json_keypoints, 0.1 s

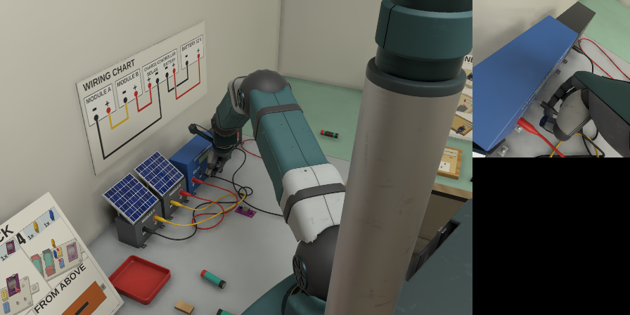R 678 -291 36, 11 43 -89, 37 -85 -37, 0, tips 19 34 107, 19 53 109, 7 45 63. Base. Camera -156 405 811, 60 -58 -54, -70 -72 0
{"arm": {"points": [664.9, -343.5, 143.3, 674.5, -282.9, 39.6, 681.9, -300.0, 32.3], "thumb": [19.0, 34.4, 106.7], "index": [18.9, 52.7, 108.5], "middle": [6.7, 44.7, 62.8]}, "base": [0.0, 0.0, 0.000]}

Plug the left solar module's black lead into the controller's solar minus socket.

{"arm": {"points": [670.4, -341.3, 143.2, 679.3, -280.8, 39.5, 686.9, -297.8, 32.2], "thumb": [19.4, 51.3, 96.7], "index": [22.4, 36.2, 95.8], "middle": [6.7, 45.0, 63.5]}}
